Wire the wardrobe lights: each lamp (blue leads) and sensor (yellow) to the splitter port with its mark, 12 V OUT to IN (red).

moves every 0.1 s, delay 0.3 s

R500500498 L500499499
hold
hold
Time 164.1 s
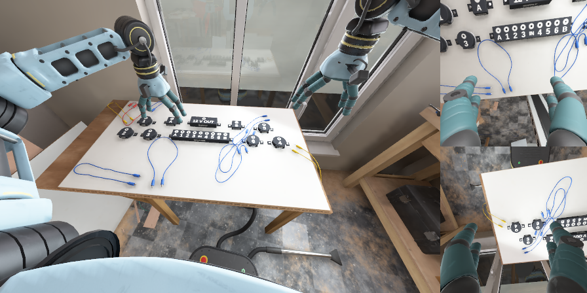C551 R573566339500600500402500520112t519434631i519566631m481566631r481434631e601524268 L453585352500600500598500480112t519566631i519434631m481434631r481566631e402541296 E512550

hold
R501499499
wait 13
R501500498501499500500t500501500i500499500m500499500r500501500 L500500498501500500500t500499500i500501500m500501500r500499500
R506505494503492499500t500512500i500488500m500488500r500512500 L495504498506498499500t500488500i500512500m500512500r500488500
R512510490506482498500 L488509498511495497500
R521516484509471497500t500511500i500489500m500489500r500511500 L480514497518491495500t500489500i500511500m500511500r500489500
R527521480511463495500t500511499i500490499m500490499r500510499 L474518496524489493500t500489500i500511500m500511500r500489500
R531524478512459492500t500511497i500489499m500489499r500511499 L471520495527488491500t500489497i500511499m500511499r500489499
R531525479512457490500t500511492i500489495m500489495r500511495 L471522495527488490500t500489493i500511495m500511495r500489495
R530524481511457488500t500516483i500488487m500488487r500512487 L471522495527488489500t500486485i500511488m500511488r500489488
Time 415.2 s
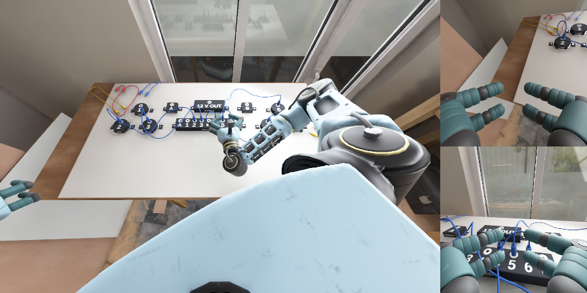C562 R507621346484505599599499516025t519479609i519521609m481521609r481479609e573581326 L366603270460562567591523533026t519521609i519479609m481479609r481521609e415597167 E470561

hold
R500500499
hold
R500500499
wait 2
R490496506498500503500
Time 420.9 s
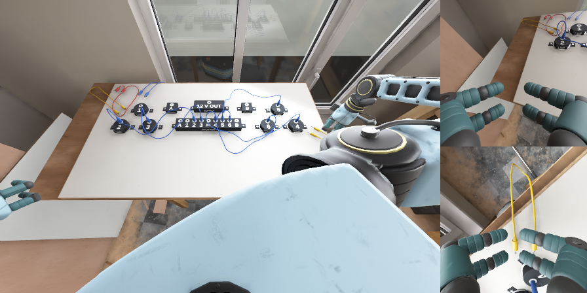C562 R619635342500600500433500426015t519485609i519515609m481516609r481485609e617538278 L366603270460562567591523533026t519521609i519479609m481479609r481521609e414597167 E470561

R500517499t500506496i500490494m500490494r500509494
R500517499t500500501i500499501m500499501r500501501
R499515499t500505498i500493497m500493497r500507497
R500512499t500499502i500501503m500501503r500499503
R500510499t500499503i500504504m500504504r500496504
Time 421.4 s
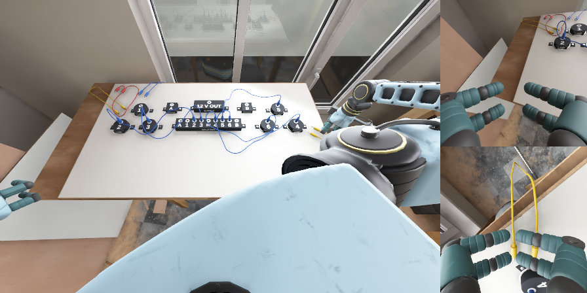C562 R619641341500600500436500423002t519490606i519508605m481508605r481492605e617540280 L366603270460562567591523533026t519521609i519479609m481479609r481521609e414597167 E470561

R500509499
R499508499
hold
R499505499t500504501i500496501r500504501
hold
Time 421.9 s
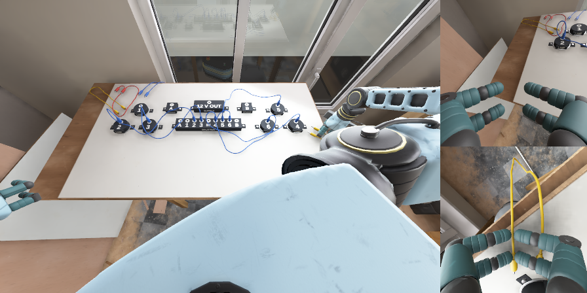C562 R620646341500600500436500423004t519489609i519509608m481510608r481490608e617542282 L366603270460562567591523533026t519521609i519479609m481479609r481521609e414597167 E470561

Rt500504501i500496501r500499501
Rt500504501i500496501
Rt500504501i500496501
Rt500504501i500496501
Rt500504497i500493495m500493496r500508496
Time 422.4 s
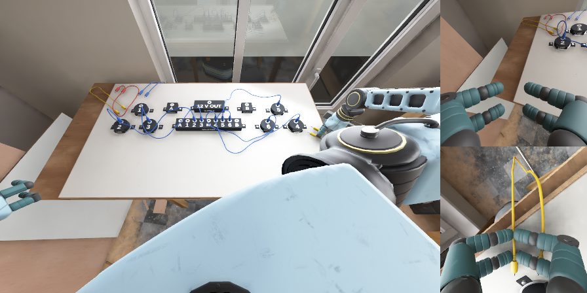C562 R620646341500600500436501423000t519493608i519507608m481511608r481491608e617542283 L366603270460562567591523533026t519521609i519479609m481479609r481521609e415597168 E470561

Rt500509492i500486488m500485489r500516489
R500505500t500513488i500481481m500481483r500520482
R500502500t500512489r500517483
R500500500t500512490i500482484m500485487r500516486
R500498500t500511490i500483484m500487489r500514487
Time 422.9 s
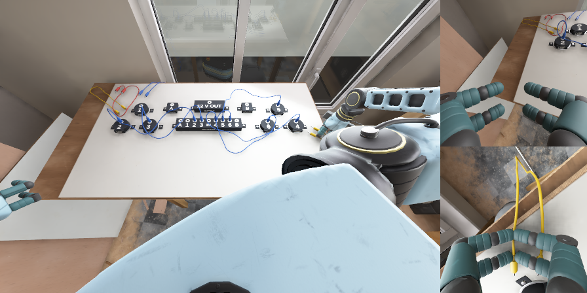C562 R620646341501600500436501423000t519494608i519506608m481508607r481493607e617542283 L366603270460562567591523533026t519521609i519479609m481479609r481521609e415597168 E470561

R500497500m500486488
R499494500t500511491i500483485m500487489r500513489
R499490499t500508493i500487489m500490493r500510492
R499485499t500506496i500491494m500494497r500506496
R500481499m500494496
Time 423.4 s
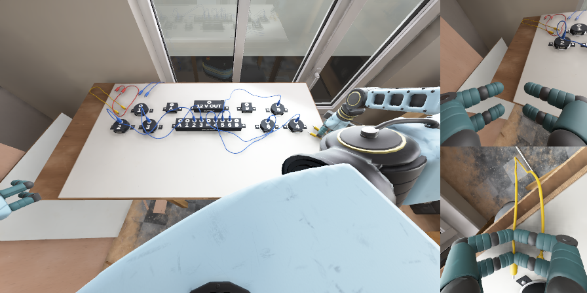C562 R620646341500600500436500423000t519494608i519506608m481507606r481494606e617541282 L366603270460562567591523533026t519521609i519479609m481479609r481521609e414597167 E470561

R500478499
R500477499
R500483499t500507495i500489491m500493494r500508494
Ri500490492m500493495r500507495
hold
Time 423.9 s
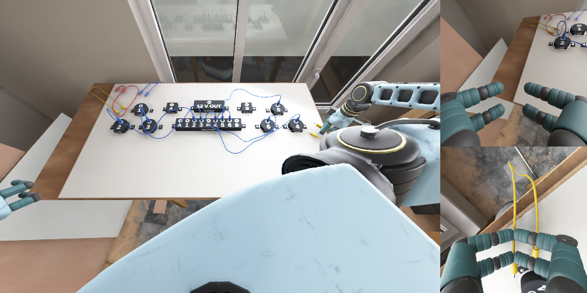C562 R619639341500600500436500423000t519494608i519506609m481507607r481494607e617539279 L366603270460562567591524533026t519521609i519479609m481479609r481521609e414597167 E470561

hold
hold
hold
hold
hold
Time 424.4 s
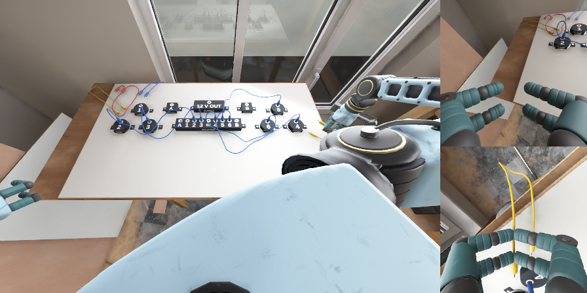C562 R619635341500600500436500423000t519494608i519506609m481507607r481494607e617538277 L366603270460562567591523533026t519521609i519479609m481479609r481521609e414597167 E470561

hold
hold
hold
hold
hold
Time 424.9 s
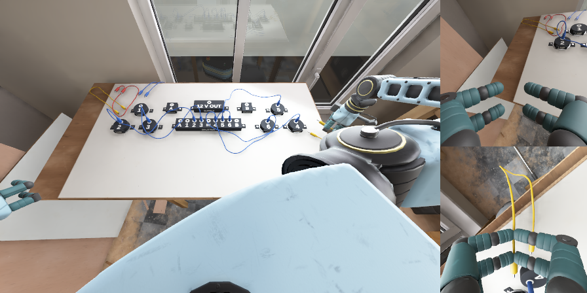C562 R619635341500600500436500423000t519494608i519506609m481507607r481494607e617538277 L366603270460562567591523533026t519521609i519479609m481479609r481521609e414597167 E470561

hold
hold
hold
R498490502504494499500
R496479504509487498500
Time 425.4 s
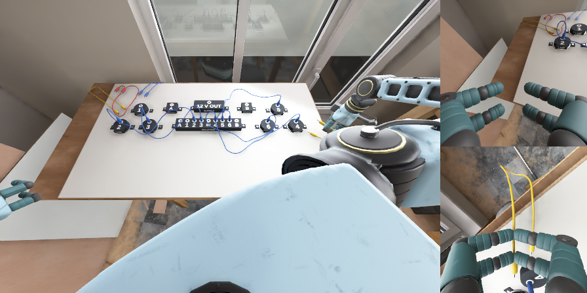C562 R619635341500600500436500423000t519494608i519506609m481507607r481494607e617538277 L366603270460562567591523533026t519521609i519479609m481479609r481521609e414597167 E470561

R493466506515479496500
R491458508518473494500t500508494i500488490m500492493r500509493e498487461
R484458511520470492500t500509493i500486489m500490492r500511492e497490462
R477465515521469490500t500510492i500484487m500488490r500512490e497495468
R467478519521470488500t500511491i500483485m500486488r500514488
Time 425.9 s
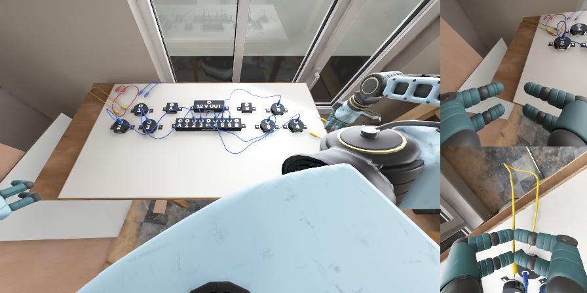C562 R618629342502600509447509416000t519494608i519506609m481507607r481494607e617535272 L366603270460562567591524533026t519521609i519479609m481479609r481521609e414597167 E470561

R459487523521471486500t500512489i500482482m500485486r500515485
R456493528520472484500t500513488i500481481m500484485r500516484
R457494534520472482500e505511513
R458494539520473480500e507521521
R457493541520475478500e508527526
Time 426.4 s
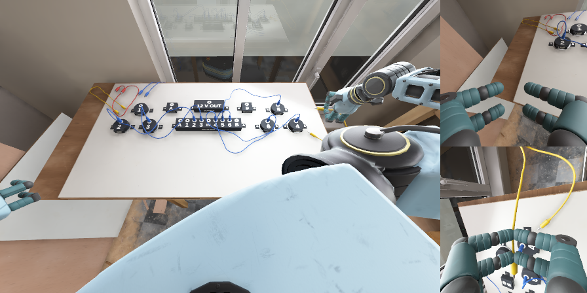C562 R607615351506591542494542409000t519494608i519506609m481507607r481494607e616531261 L366602270460562567591523533026t519521609i519479609m481479609r481521609e414597168 E470561

R453492539520477477500e505529534
R448491535520478475500
R444491529520480473500
R440491525520481472500r500516485
R438492521520483471500
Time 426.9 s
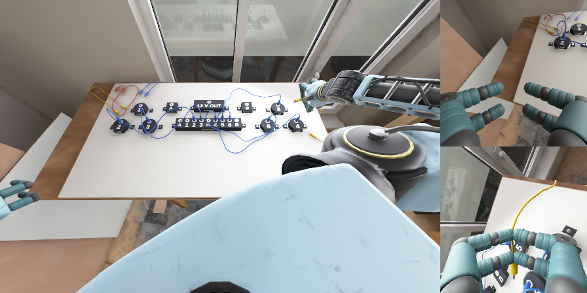C562 R588612368509572569544559432000t519494608i519505608m481506607r481495607e618539271 L366602270460562567591523533026t519521609i519479609m481479609r481521609e414597167 E470561

R437492518520485470500
R437493511520487469500
R439493505520489468500i500482482
R443494496520492467500
R449499492519494468500e459532545
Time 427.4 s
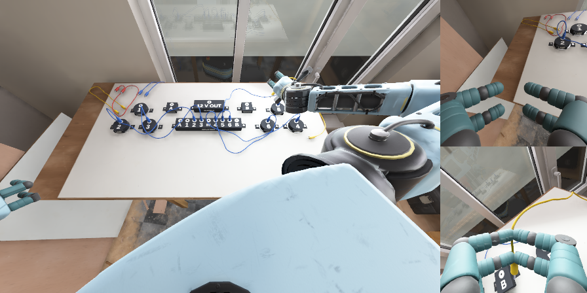C562 R559607380512540591585543470000t519495608i519505608m481506607r481495607e611552300 L366602270460562567591523533026t519521609i519479609m481479609r481521609e414597167 E470561

R462517497515496475500
R476535507510498482500
R489542512t500512490i500483484m500485487r500514486
R497535511502500496500t500512489i500482483m500485486r500515485
R501521506t500513488i500482482m500484485r500516484
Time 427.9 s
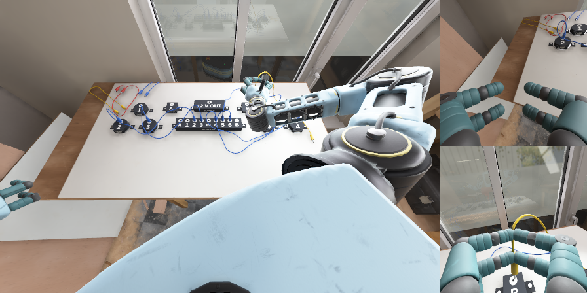C562 R537608380512509599599505487000t519495608i519505608m481506607r481495607e595567318 L366603270460562567591523533026t519521609i519479609m481479609r481521609e415597167 E470561

R502510501
hold
Rt500511491i500485486m500487489r500513488
Rt500508494i500488491m500491493r500509492
Rt500506495i500491493m500493495r500507494
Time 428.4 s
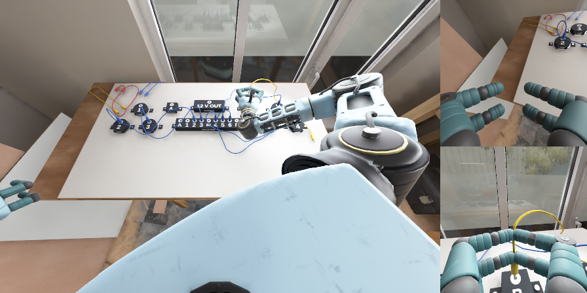C562 R535620384512505599599500488000t519495608i519505608m481506607r481495607e589571320 L366602270460562567591523533026t519521609i519479609m481479609r481521609e415597167 E470561

Rr500507495
Rt500507495
hold
hold
R501499500
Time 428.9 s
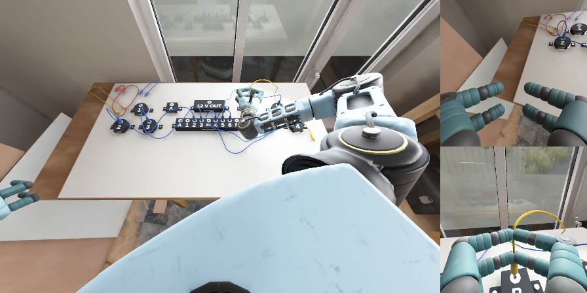C562 R535620384512505599599500488000t519494609i519505609m481507607r481494608e590571320 L366602270460562567591523533026t519521609i519479609m481479609r481521609e415597167 E470561

hold
Rr500507494
R501499499
hold
hold
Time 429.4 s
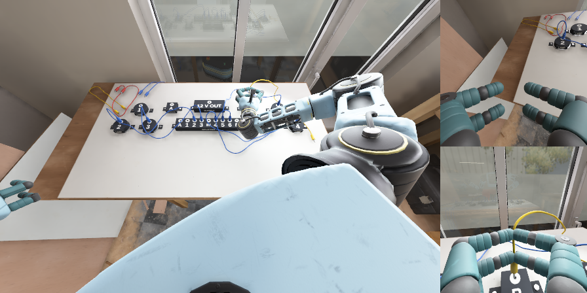C562 R536620384512505599599500488000t519494609i519505609m481507607r481494608e590571320 L366602270460562567591523533026t519521609i519479609m481479609r481521609e415597167 E470561

R502504501
R503507503
R502509503
R501507502
R501505501
R501504501
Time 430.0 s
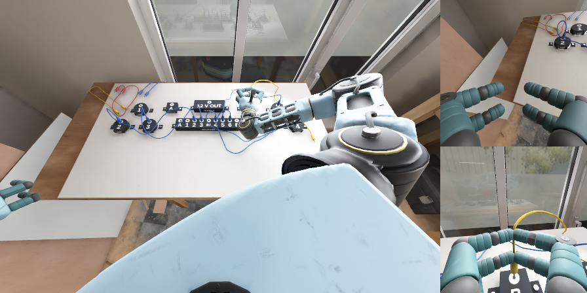C562 R536621385512505599599500488000t519494609i519505609m481507607r481494608e589572321 L366602270460562567591523533026t519521609i519479609m481479609r481521609e415597167 E470561

R501505501
R501505501
R500503499
R500501496i500489492m500492493r500509493
R499501494t500509493i500488490m500490492r500510491
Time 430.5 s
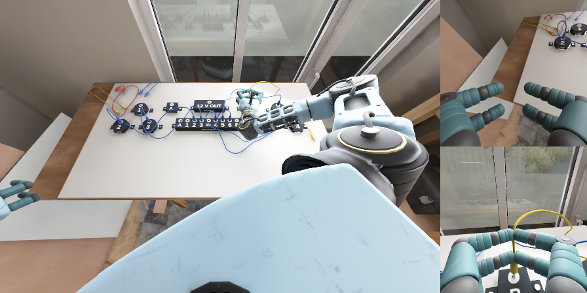C562 R536624386512505599599500488000t519494609i519505609m481507608r481494608e588573321 L366602270460562567591523533026t519521609i519479609m481479609r481521609e415597167 E470561

R499501493t500510492i500486488m500488490r500512490
Rt500511491i500484486m500486488r500514488
Rt500512489i500483483m500485485r500515485
Rt500513488i500481482m500483483r500517483
hold
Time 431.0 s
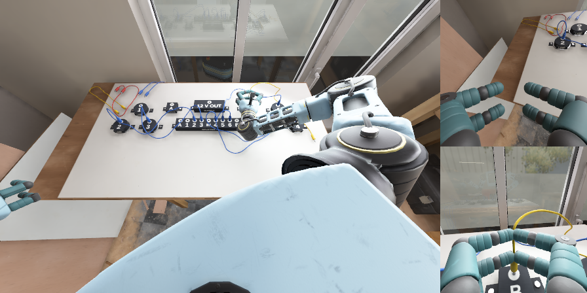C562 R536624384512505599599500488000t519495609i519505609m481507608r481494608e588573321 L366603270460562567591523533026t519521609i519479609m481479609r481521609e415597167 E470561

hold
R500504499
R500508499
R500511499
R500511499
R501512499
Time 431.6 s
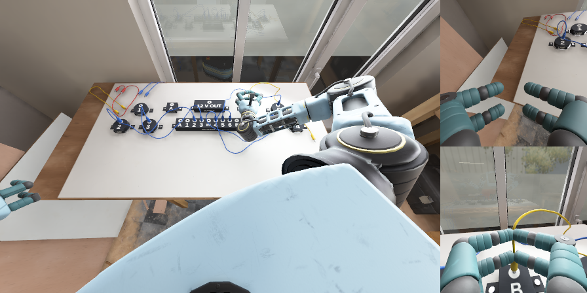C562 R536625384512505599599500488000t519495609i519505608m481507608r481494608e588574321 L366603270460562567591523533026t519521609i519479609m481479609r481521609e415597167 E470561

R502511499
hold
R501507500
hold
hold
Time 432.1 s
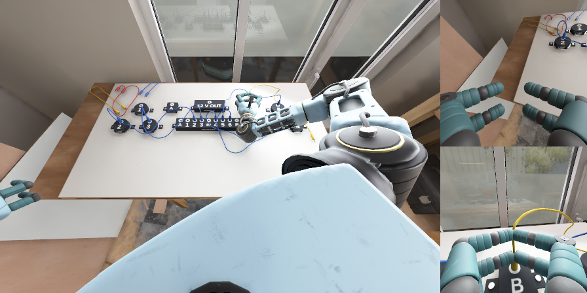C562 R536627385512504599599500488000t519495609i519505608m481507608r481494608e587575322 L366603270460562567592523533026t519521609i519479609m481479609r481521609e415597168 E470561

R501503500
R501499500i500482482
R501498500t500508492i500487488m500488488r500512488
Rt500499497i500500496m500498496r500501496
Rt500491500i500509500m500507500r500492500
Rt500490501i500511501m500508501r500490501
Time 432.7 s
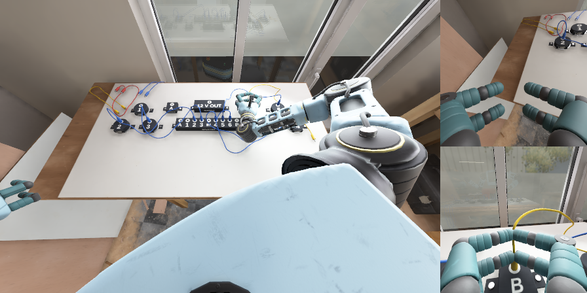C562 R536627384512505599599500488000t519494609i519505608m481507608r481494608e587575321 L366603270460562567592523533026t519521609i519479609m481479609r481521609e414597167 E470561

Rt500493502i500509502m500509503r500491503
Rm500504502r500496502
Ri500501501r500499501
Rt500497500i500503500m500503500r500497500
R500499495
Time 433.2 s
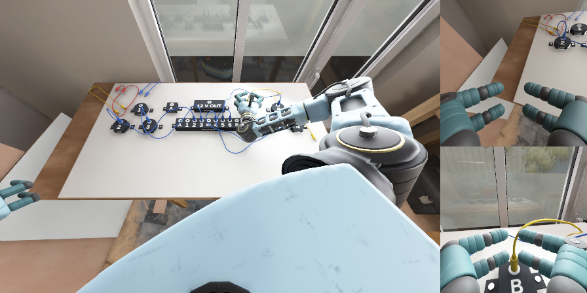C562 R536626384512505599599500488013t519485609i519514609m481515609r481485609e587575321 L366602270460562567591523533026t519521609i519479609m481479609r481521609e415597167 E470561

R500499490t500495500i500506500m500505500r500495500
R499497483t500496500r500496500
R498495477i500503500
R497493473
R497492474
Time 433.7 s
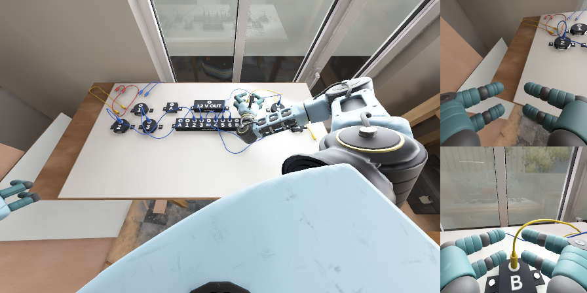C562 R536626382512505599599500488022t519481609i519519609m481519609r481481609e587575321 L366602270460562567591523533026t519521609i519479609m481479609r481521609e415597167 E470561

R498494482
hold
hold
hold
R501493500495500503500
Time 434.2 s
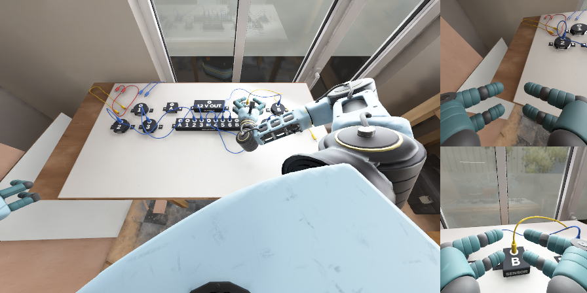C562 R534623372512505599599500488026t519479609i519521609m481521610r481479609e589575320 L366602270460562567591523533026t519521609i519479609m481479609r481521609e415597167 E470561

R502485501490501507500
R503476502483502512500
R503470504478503514500
R501467507475503516500
R500467509475504516500
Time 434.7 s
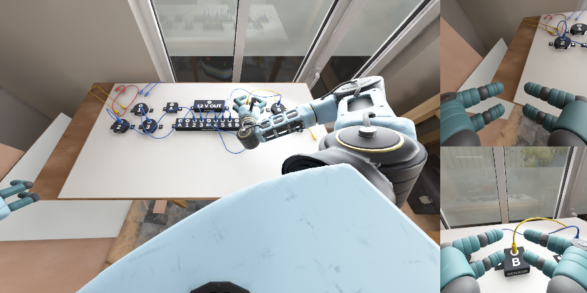C562 R535620373513517598599505486026t519479609i519521609m481521610r481479609e593570318 L366602270460562567591523533026t519521609i519479609m481479609r481521609e415597167 E470561

R499467506475506516500
R500467501474507516500
R502468495473508515500
R504468491473509514500
R505469488473510513500
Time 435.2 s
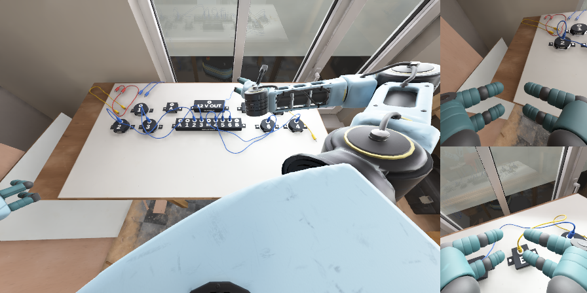C562 R535608376511552585595520475026t519479609i519521609m481521610r481479609e600560314 L366602270460562567591523533026t519521609i519479609m481479609r481521609e414597167 E470561

R504469488473511513500
R503469490473512512500
R502470492474512510500
R501475494477510507500
R501482495483507505500
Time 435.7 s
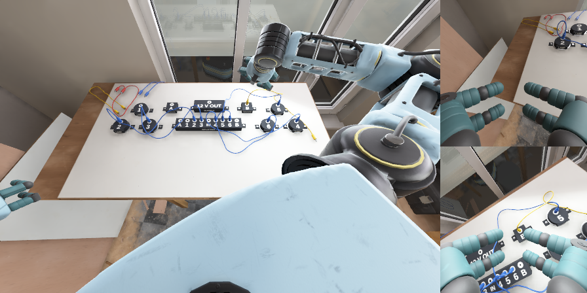C562 R536594371507583556584525452026t519479609i519521609m481521610r481479609e603554311 L366602270460562567591523533026t519521609i519479609m481479609r481521609e414597167 E470561

R501490496490504503500
R501495498
hold
hold
hold
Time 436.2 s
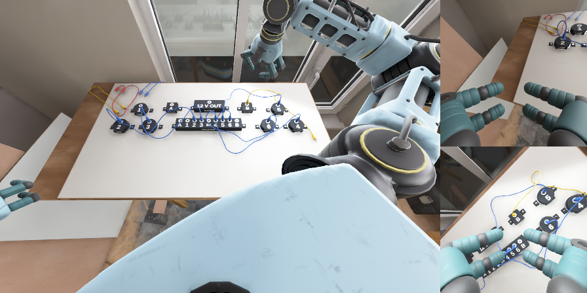C562 R537586368503595530576518437026t519479609i519521609m481521610r481479609e600552315 L366603270460562567591523533026t519521609i519479609m481479609r481521609e415597167 E470561

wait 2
R500500498500501500500
R497499498500503502500
R493498498501507504500
R488497497501511507500
R484496496501515509500
R479496494500519512500e493507507 Le500500500
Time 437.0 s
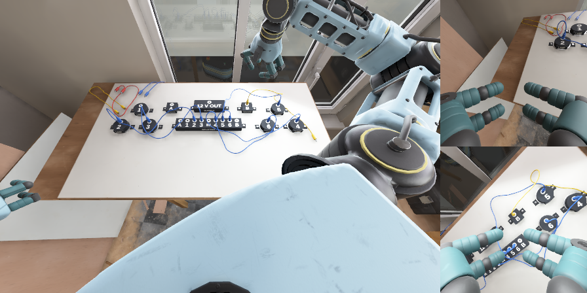C562 R536586368503595530575518436026t519479609i519521609m481521610r481479609e599552316 L366602270460562567591523533026t519521609i519479609m481479609r481521609e414597167 E470561

R476495493499523516500e491510507
R474496492498527519500e491515507 Le500501501
R472495490496532522500e490517507
R472495489494536524500e490522506
R473495488490540527500e491524504
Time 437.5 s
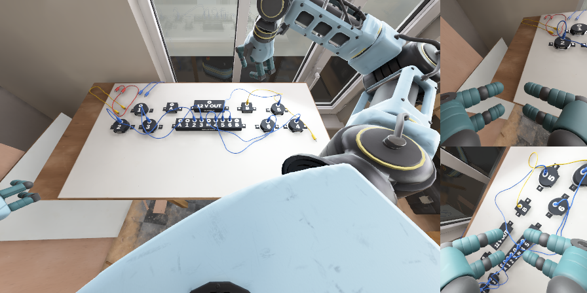C562 R528584366496595530553528420026t519479609i519521609m481521610r481479609e597554318 L366602270460562567591523533026t519521609i519479609m481479609r481521609e415597167 E470561

R477496489486545530500e492528501
R482496490482549532500e493531498
R489496492478554532500e495536494
R497497495474558533500e497538489
R507498498470561533500e500539483
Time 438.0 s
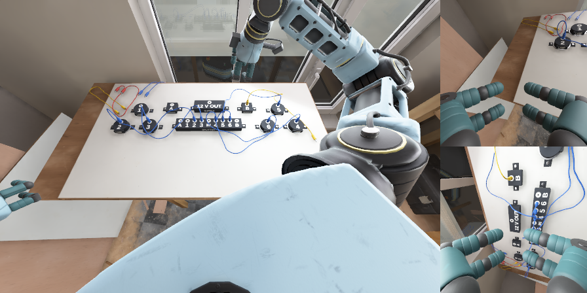C562 R516582362477593528490526404026t519479609i519521609m481521610r481479609e593563320 L366603270460562567591523533026t519521609i519479609m481479609r481521609e415597167 E470561

R518501501466564533500e503540477
R530504504463567532500
R542508506461570531500
R553510506460571529500e513530460
R563513505460572528500e517524455
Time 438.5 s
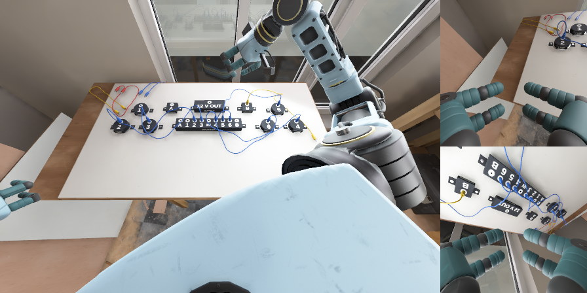C562 R514581360452585523419467452026t519479609i519521609m481521610r481479609e592580315 L366603270460562567592523533026t519521609i519479609m481479609r481521609e415597167 E470561

R571514502461571526500e519517452
R577514498464571524500e520511449
R581512493467569522500e520505448
R583509488471567520500e519499448
R582505483475564518500e518494450
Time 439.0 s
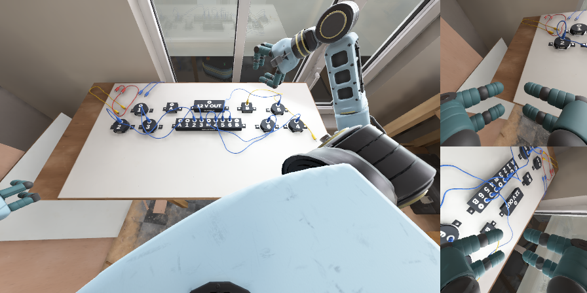C562 R541586363444576534466442574026t519479609i519521609m481521610r481479609e599595291 L366602270460562567592523533026t519521609i519479609m481479609r481521609e415597167 E470561

R578500479479560515500e517489453
R572496476484555513500e515486457
R564492475488550511500e512484461
R555489476491544509500e510483466
R546488479494537507500e508483472
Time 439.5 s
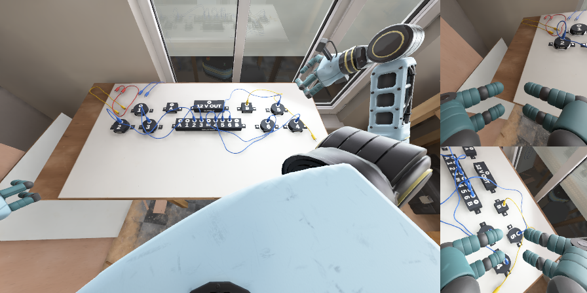C562 R574589358461578548556478580026t519479609i519521609m481521610r481479609e605594273 L366603270460562567592523533026t519521609i519479609m481479609r481521609e414597167 E470561

R537488482496530505500e506486478
R528490486497523503500e505488484
R518492490498516502500e503491489
R510496494e502494494
R504498497500503500500
